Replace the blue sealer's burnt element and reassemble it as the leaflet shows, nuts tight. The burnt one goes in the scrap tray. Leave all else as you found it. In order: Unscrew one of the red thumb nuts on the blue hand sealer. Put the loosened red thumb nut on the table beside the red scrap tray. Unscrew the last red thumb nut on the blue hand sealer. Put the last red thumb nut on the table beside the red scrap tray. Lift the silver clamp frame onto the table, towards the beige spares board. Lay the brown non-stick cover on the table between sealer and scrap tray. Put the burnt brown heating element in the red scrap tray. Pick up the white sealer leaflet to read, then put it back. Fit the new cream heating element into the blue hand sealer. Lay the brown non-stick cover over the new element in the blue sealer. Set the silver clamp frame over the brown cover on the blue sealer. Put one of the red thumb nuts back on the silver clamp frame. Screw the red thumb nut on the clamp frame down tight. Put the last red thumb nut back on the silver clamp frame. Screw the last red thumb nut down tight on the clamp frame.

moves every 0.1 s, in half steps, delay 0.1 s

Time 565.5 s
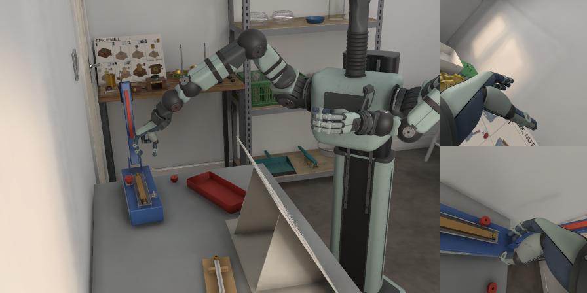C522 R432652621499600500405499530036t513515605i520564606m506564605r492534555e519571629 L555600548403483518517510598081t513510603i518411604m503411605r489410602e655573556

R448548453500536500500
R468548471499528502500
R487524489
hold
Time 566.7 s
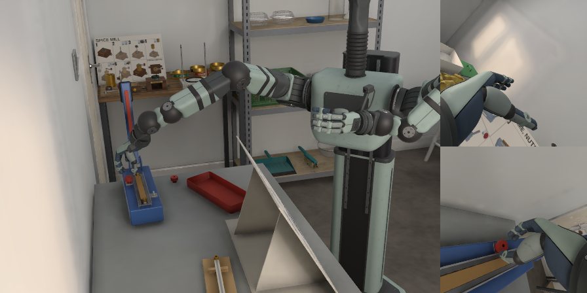C522 R420663610499600500416499554030t513519604i520561606m506562605r492534555e507592623 L555600548403483518517510598081t513510603i518411604m503411605r489410602e655573556

R502518501r500500501
R502510501
Rt500499500
hold
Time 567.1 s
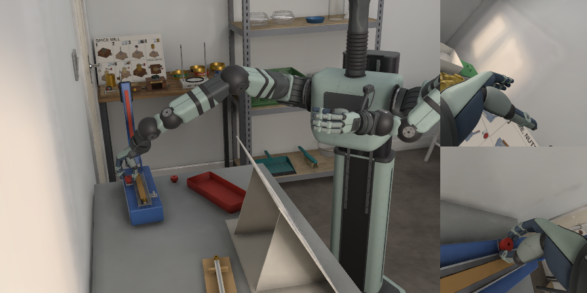C522 R420667610499600501416499554031t513518605i520561606m505561605r492534556e506594623 L555600548403483518517510598081t513510603i518411604m503411605r489410602e655573556

R502498501
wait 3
R500498500
hold
hold
Rt500501500i500499500
R502498501500498500500t500504500i500495500m500497500
R502500501t500505500i500494500m500496500
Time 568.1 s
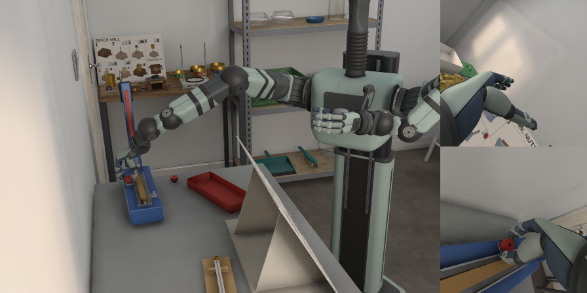C522 R420668610499600501416499554031t512517605i520561606m505561605r492534556e506595623 L555600548403483518517510598081t513510603i518411604m503411605r489410602e655573556

R502498501500496502500t500505500i500494500m500496500
R500498502500494502500t500500499m500496501
R501498504500482500500t500503499m500499500
R501500504500468498500t501515496i499494498m500495498r500500498
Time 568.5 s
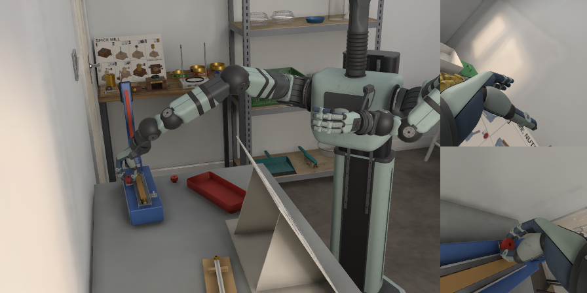C522 R420668610499600501414498551023t513520605i520555606m505557605r492534556e507594623 L555600548403483518517510598081t513510603i518411604m503411605r489410602e655573556

R500498502500452498500t502525492i498489496m499491496
R500496502500440500500t503528490i498487495m499490495r500500497
R499496504498432500500t503529488i498486494m499490495e496478519
R499496504498430500500r500500498
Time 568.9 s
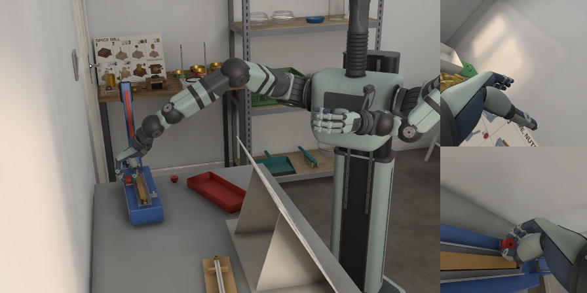C522 R420668610500600501402499521018t513523604i520553605m505553604r492534553e507589625 L555600548403483518517510598081t513510603i518411604m503411605r489410602e655573556

R499496502500432500500t501528488m500491496r500500498
R497496503500438500500r500500498
R497494503498460500500r500500498
Rt500527489i498486495r500500498
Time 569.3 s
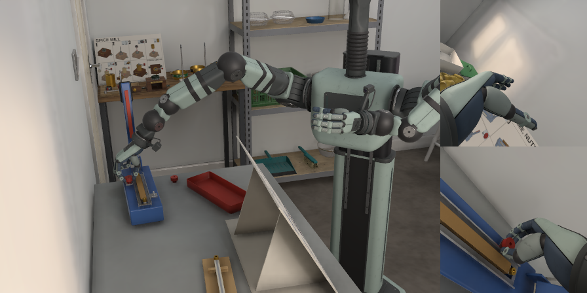C522 R420668610500600501404500473017t514523604i520553605m504553604r492534551e504586631 L555600548403483518517510598081t513510603i518411604m503411605r489410602e655573556

Rt500526490m501492497r500501498
R499496502500500502500t499525490i498487495m501493497
Rt499523491i498488496m500494497r500501499
Rt499521493i498489497m500494498r500501499
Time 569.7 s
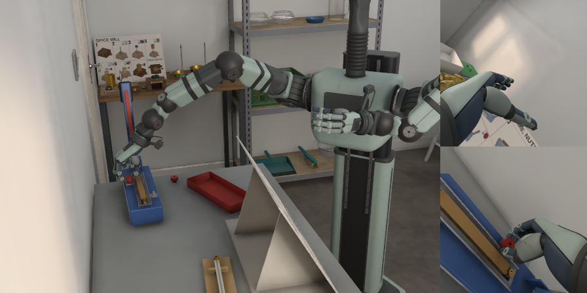C522 R420668610499600501406500467018t514523604i520553605m505553604r492535548e503586633 L555600548403483518517510598081t513510603i518411604m503411605r489410602e655573556

R497496503500496500500t499519494i498490497m500494498
R497496503500478500500r500501499
R497496503500458500500t499518494i498491497m500495498
R497496503500448500500t500518494i499492497m500496498
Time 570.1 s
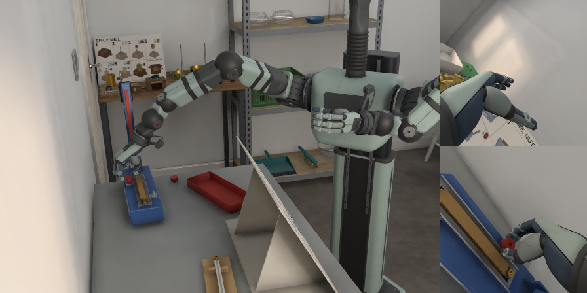C522 R419668610500600501408500460018t513522604i520553605m505554604r492536547e502586634 L555600548403483518517510598081t513510603i518411604m503411605r489410602e655573556

R497496503500446500500t500519494i499491497m500495498
R497496503500444502500t500521493i498490497
R497496503499446502500i498490497
R497496503498464500500
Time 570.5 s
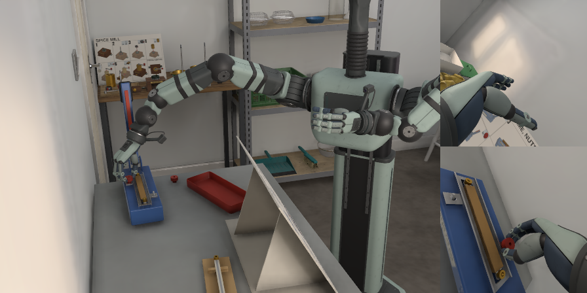C522 R419668610500600501430501429018t513522604i520553605m506554604r492536547e495590642 L555600548403483518517510598081t513510603i518411604m503411605r489410602e655573556

hold
hold
R499496502500500502500
hold
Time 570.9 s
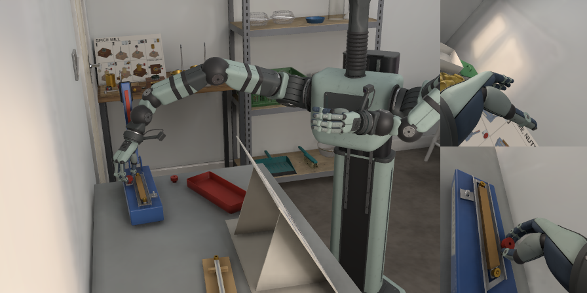C522 R419668610500600500442500418018t513523604i520553605m506554604r492536547e492593646 L555600548403483518517510598081t513510603i518411604m503411605r489410602e655573556

hold
R502498501500500500500
hold
R500498502
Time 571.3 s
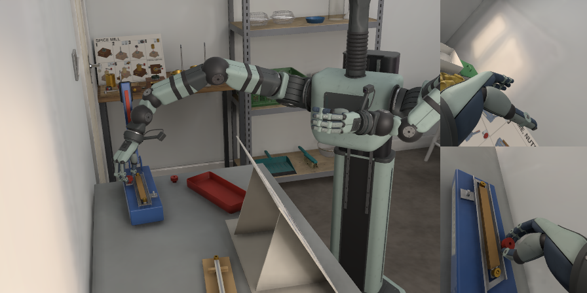C522 R420668610499600501442500418018t513523604i520553605m506554604r492536547e492593646 L555600548403483518517510598081t513510603i518411604m503411605r489410602e655573556

hold
R502498501
hold
Rm499493497
hold
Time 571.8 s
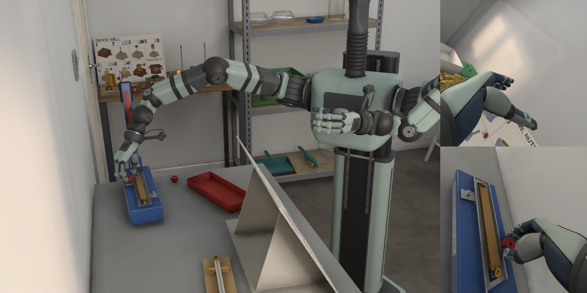C522 R420668610499600501442500418018t512523604i520553605m506555604r492536547e492593646 L555600548403483518517510598081t513510603i518411604m503411605r489410602e655573556

R502498501
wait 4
R498496500500502500500t501511497i499494498m500496499
R496496501500506500500t500501500i500499500m500499500
R498496500500518502500t499500500i500501500m500501500
R500498500500534502500t499500500
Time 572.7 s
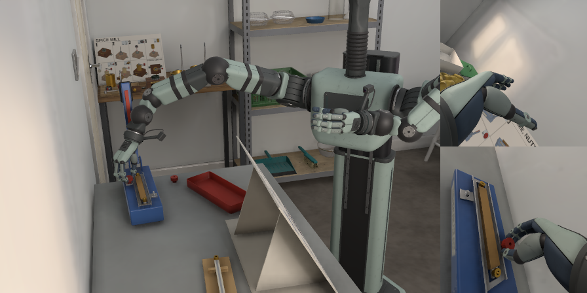C522 R419667610500600501441500419020t512522604i521554605m505554604r492536547e492593646 L555600548403483518517510598081t513510603i518411604m503411605r489410602e655573556

R502498501500556500500i500501500m500502500
R504498501500572500500t500501499i500501500m500502500
R504496499500578502500t500497499i500505500m500505500
R504498499500578502500t501496500i500506500r500499504
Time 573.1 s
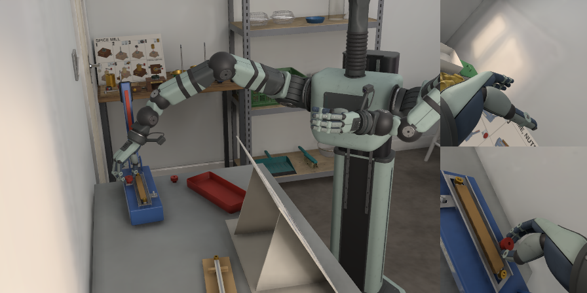C522 R419668610500600501416500446023t511520604i521555605m505556604r492536547e499587638 L555600548403483518517510598081t513510603i518411604m503411605r489410602e655573556

R504498501500578502500t502496500m500503501r500498505
R503500503500578500500t501499500i499502500m500502501r500498506
R502500501500580500500r500499504
R502498501500580502500r500500503
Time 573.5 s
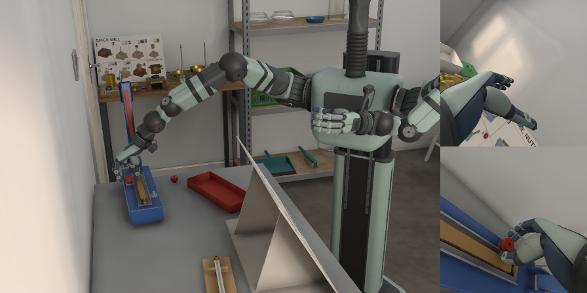C522 R419667610499600500400499500032t513516604i520561605m505561605r492534552e506586628 L555600548403483518517510598081t513510603i518411604m503411605r489410602e655573556

R502498501502570501500r500500502
R502498501500556502500
R502500501500532500500
R502500501500512500500
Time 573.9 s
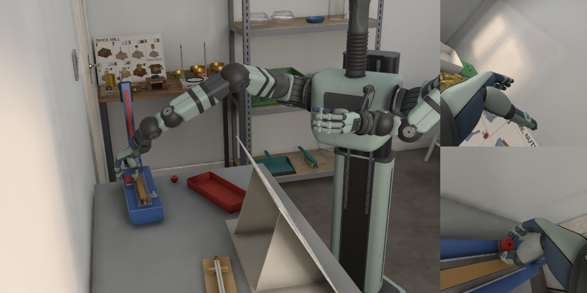C522 R420667610499600501413499549032t513517604i520561605m505561605r492534555e507594623 L555600548403483518517510598081t513510603i518411604m503411605r489410602e655573556

hold
hold
R502496501500498500500t500501501i500498500m500499500
R502498501500496500500t500504501i500495500m500495500
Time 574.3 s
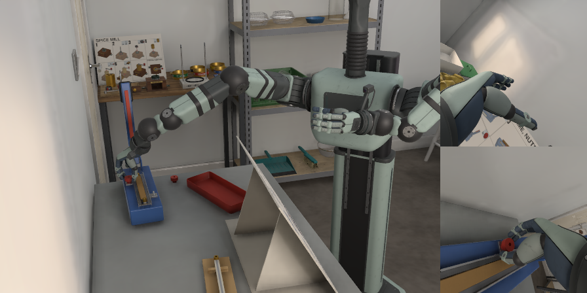C522 R420668610499600501416499554032t513517604i520561605m505561605r492534555e506595623 L555600548403483518517510598081t513510603i518411604m503411605r489410602e655573556

R500498502500496500500i500495500
R500498502500492500500t500506500i500494500m500495500
R502498501500482500500t500502500i500499500m501500500
R502498501500466500500t501507498i500498499m500499499
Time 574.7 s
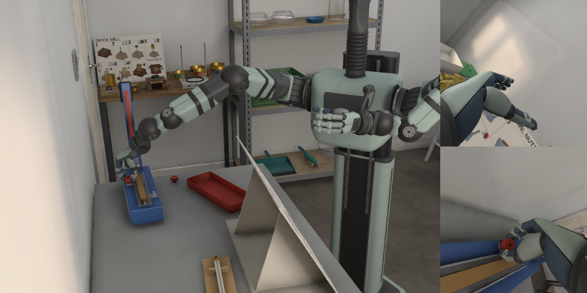C522 R420668610499600501413499550023t513520605i520555606m505556605r492534555e506594623 L555600548403483518517510598081t513510603i518411604m503411605r489410602e655573556

R502498501500442500500t501515496i499495498m500495498r500500498
R500498502500422500500t502522493i499491497m499491497e497468523
R501496504500412500500t501521493i499491497m500491497r500500497
R501496504500408498500t500522493i499490497m500491497
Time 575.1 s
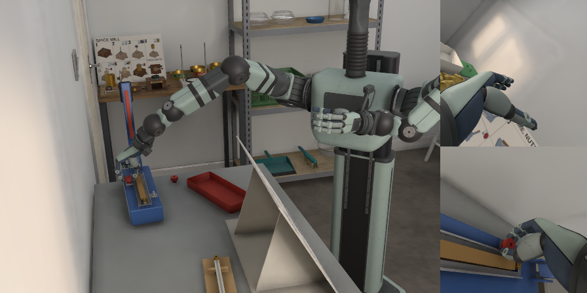C522 R420668609499600501400499506019t514523604i519554605m505555604r492534553e507588626 L555600548403483518517510598081t513510603i518411604m503411605r489410602e655573556

R499496502498410499500r500500498
R499496502498412500500r500500498
R498496500498406500500t500522492r500500498
R500498500500406500500
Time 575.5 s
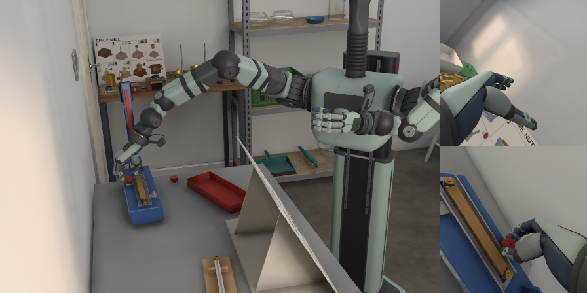C522 R420667610499600501417500445018t514523605i520553605m505554605r492534551e501586636 L555600548403483518517510598081t513510603i518411604m503411605r489410602e655573556

R499498502500438500500t499522492r500500498
hold
R500496500500496500500
Rr500501499
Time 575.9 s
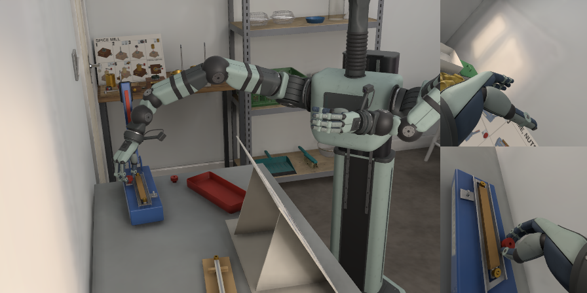C522 R420667610499600501442500419018t515523605i520553605m505554605r492534549e493592646 L555600548403483518517510598081t513510603i518411604m503411605r489410602e655573556

R502498501
hold
hold
Rt499521492r500501499
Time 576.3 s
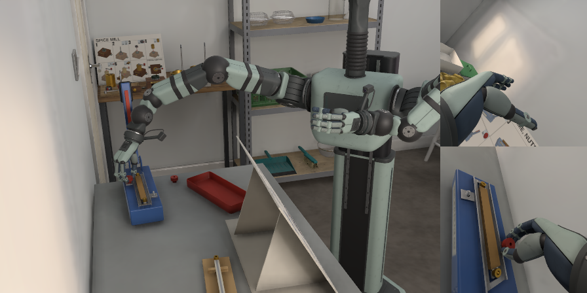C522 R420667610499600501442500419018t514523604i520553605m505554605r492535548e493592646 L555600548403483518517510598081t513510603i518411604m503411605r489410602e655573556

R502498501
hold
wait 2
Rt499520493i499491497
R500496500500502500500t499510498i499496499m500496499
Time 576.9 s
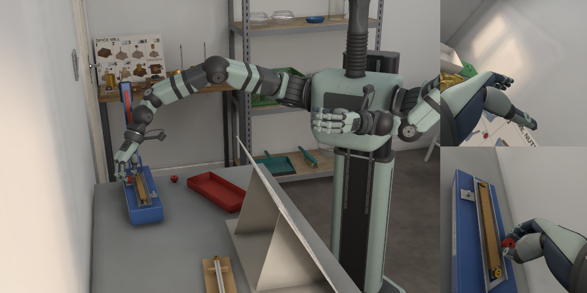C522 R420668610499600501442500419018t514523604i520553605m505554605r492536547e493592646 L555600548403483518517510598081t513510603i518411604m503411605r489410602e655573556

R498496500500506500500t501500500i499500500m500499500
R498496500500518500500t500499500i500501500m500501500
R500498502500532500500i500501500
R502498501500554502500i500501500m500502500
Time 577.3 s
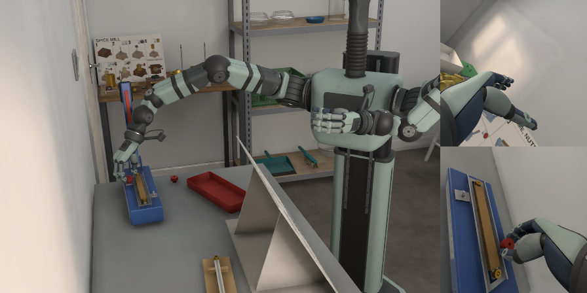C522 R419667610500600501435501424022t514520605i520555605m505555605r492536547e493591645 L555600548403483518517510598081t513510603i518411604m503411605r489410602e655573556

R502496501500572502500t499500499i500502500m500502500
R504496501500578502500t500497499i500505500m500505500r500500501
R504498499500578502500t500496499i500505500r500499504
R504500501500578500500t500497500m500504500r500498505
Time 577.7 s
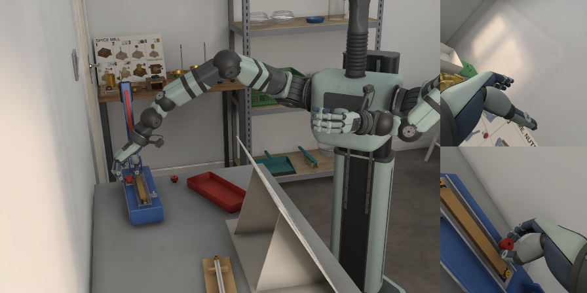C522 R419667610499600501406499465028t513518604i520558605m505559605r492536548e501585636 L555600548403483518517510598081t513510603i518411604m503411605r489410602e655573556

R502500501500580500500t499499500i500502500r500498505
R502498501500580502500r500499504
R502498501500578502500t500501500r500500503
R502498501500570502500
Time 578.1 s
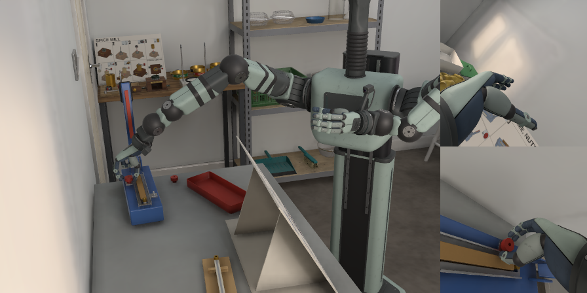C522 R419667610499600500403499523032t513516604i520561605m505561605r492533554e507588627 L555600548403483518517510598081t513510603i518411604m503411605r489410602e655573556

R503498503500556502500
R503500503500532500500r500500501
R502498501500512500500
hold
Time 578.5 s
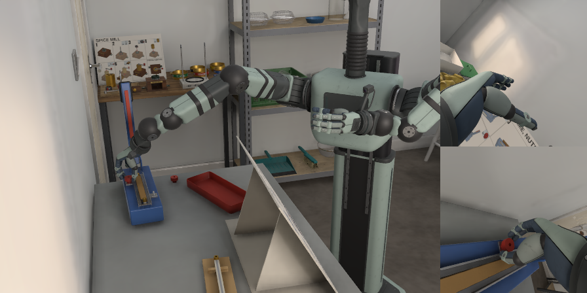C522 R420668610499600500416499554032t513517604i520561605m505562605r492534555e506594623 L555600548403483518517510598081t513510603i518411604m503411605r489410602e655573556

hold
R500498502500498500500i500499500m500499500
R500498502500496500500t500504500i500496500m500496500
R500498502500496500500
R502498501500494500500i500496500m500496500
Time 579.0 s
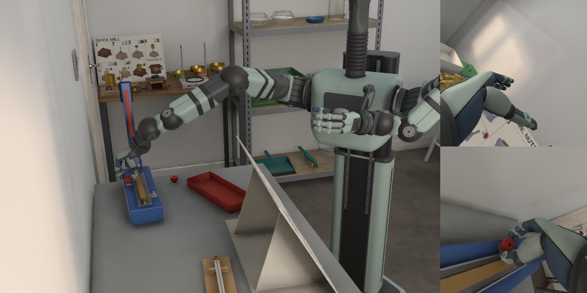C522 R420668610499600501415499553030t513518604i520560605m505560605r492534556e506595623 L555600548403483518517510598081t513510603i518411604m503411605r489410602e655573556

R502498501500482500500t500498500i500496500m500496500
R502498501500466500500t500501500i501500500m500499500
R502498501500442500500t500509499i500498499m500498499r500500498
R502498501500420498500t501518496i499493498m500493497
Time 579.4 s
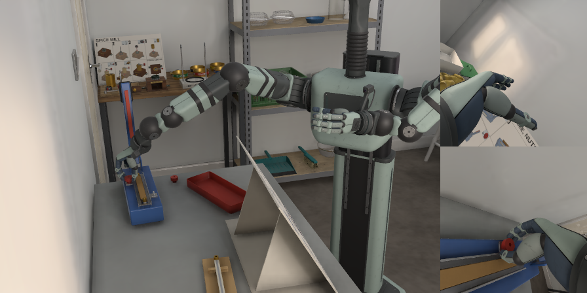C522 R420667610499600501409499541025t513518604i520556605m505556605r492534556e507592624 L555600548403483518517510598081t513510603i518411604m503411605r489410602e655573556

R500498502500410498500t502522493i498490497m499491496r500500497e488474534
R500498502500410500500
R500498502498412500500t500520493i499491498m500491497r500500498
R500498500498412500500r500500498
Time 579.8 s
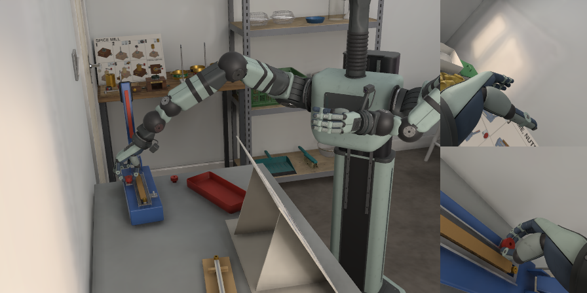C522 R420667610499600501402500481018t515523604i519554604m504554604r492534553e505586631 L555600548403483518517510598081t513510603i518411604m503411605r489410602e655573556

R498498500500406498500i499490497r500500498
R500498500500406498500r500500498
R500498502500438500500
Rt500521493i499492497r500500498
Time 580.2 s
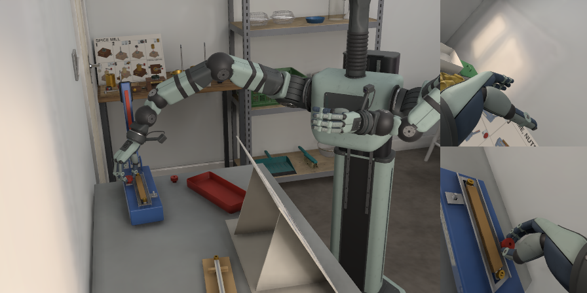C522 R420667610500600501434501425018t514523604i520553605m505554604r492534550e494590644 L555600548403483518517510598081t513510603i518411604m503411605r489410602e655573556

R500498500500496500500
R500498500500498500500
Rt499521493r500501499
Rt499516495i499494498m500494498
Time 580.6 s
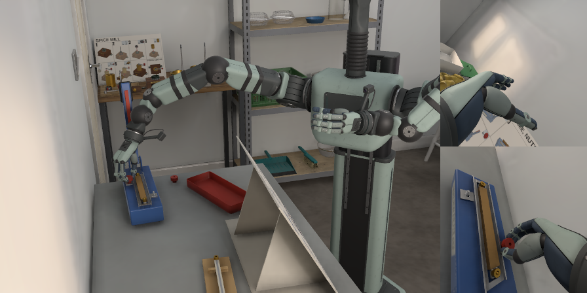C522 R419667610499600501442500418018t514523604i520553604m505553604r492534548e492592647 L555600548403483518517510598081t513510603i518411604m503411605r489410602e655573556

R500498500500502500500t500506499i499498500m500498500
R500498500500508500500t500499500i500501500m500501500r500499501
R500498502500520500500
R500498502500534500500i500501500
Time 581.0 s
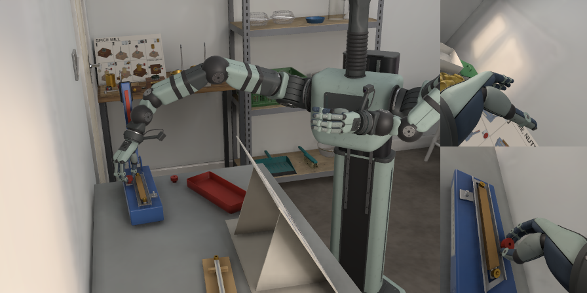C522 R419667610499600501441500419020t515521605i520554605m505554605r492534548e493592646 L555600548403483518517510598081t513510603i518411604m503411605r489410602e655573556

R502498501500556502500t500500499i500501500m500501500
R502498501500572502500t500498500i500503500m500503500
R504496501500578502500t500497500i500504500m500504500
R504496501500578500500t500497500i500503500
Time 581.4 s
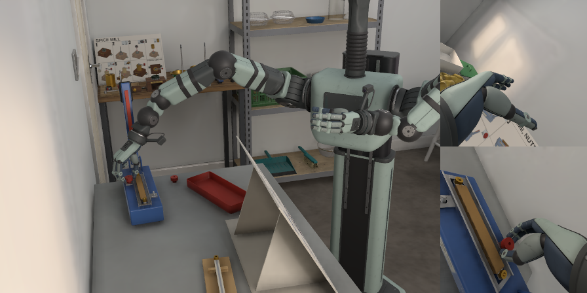C522 R419667610499600500416499446024t514519604i520556605m505556604r492534549e499586639 L555600548403483518517510598081t513510603i518411604m503411605r489410602e655573556

R502498501502578500500t500498500i500502500m500503500r500500502
R502500501502580500500t499500500i500502500r500500504
R502500501500580502500m500502500r500500504
R502500501500578502500i500502501m500502501r500500504
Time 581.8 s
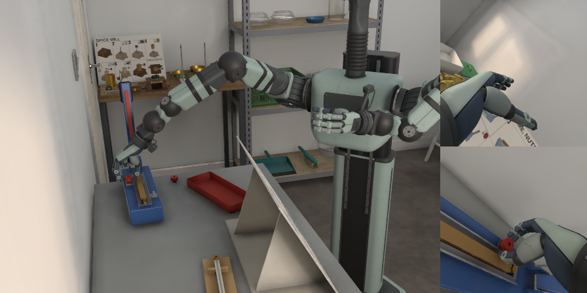C522 R419667610500600501400500501030t514516604i520559605m505560604r492533551e506586629 L555600548403483518517510598081t513510603i518411604m503411605r489410602e655573556

R502498501500570502500
R502498501500556502500t499500500r500500502
R502498501500532500500
R502498501500512500500
